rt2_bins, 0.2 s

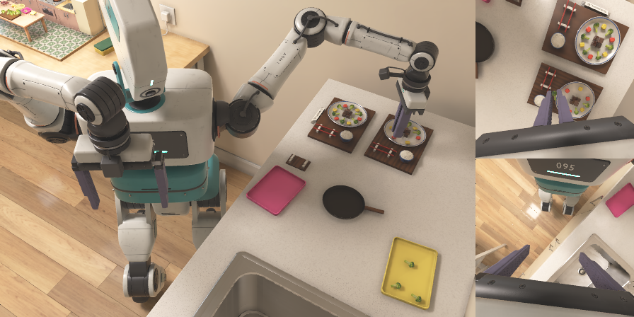R 372 4 278, 0 0 -100, 0 100 0, 128. L -21 703 81, 0 0 -100, -100 6 0, 12. Base. Camera 929 210 991, -68 1 -73, 2 100 0

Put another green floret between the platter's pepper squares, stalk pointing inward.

0 128 128 128 128 128 128 0 102 132 123 128 128 128 234 128 128 128
